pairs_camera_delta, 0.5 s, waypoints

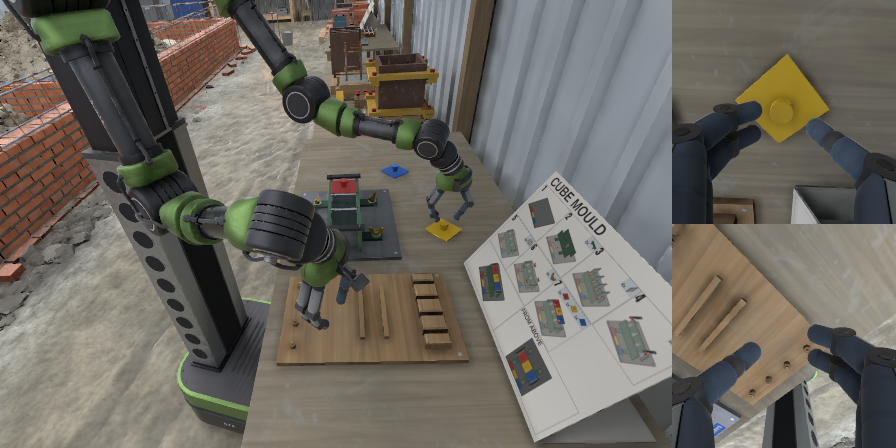R -10 145 616, 6 80 60, -65 49 -58, 39, tips 0 -29 145, 12 28 147, -12 28 146. L 309 -25 985, 3 79 61, 100 2 -8, 38, tips 0 28 145, 12 -27 146, -12 -27 146. Base. Camera 1500, -6 -80 -60

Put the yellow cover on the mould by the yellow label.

R: position x=+0 y=+0 z=+0 grip=-1 thumb thumb_x=+0 thumb_y=+0 thumb_z=+0 index index_x=+0 index_y=+1 index_z=+0 middle middle_x=+0 middle_y=+0 middle_z=+0 | L: position x=+1 y=+17 z=+15 rotation rx=-0.1 ry=+0.0 rz=-0.2 grip=-8 thumb thumb_x=+0 thumb_y=-4 thumb_z=+0 index index_x=+0 index_y=+4 index_z=+0 middle middle_x=+0 middle_y=+5 middle_z=+0 | base forward=+0 left=+0 turn_left=+0.0
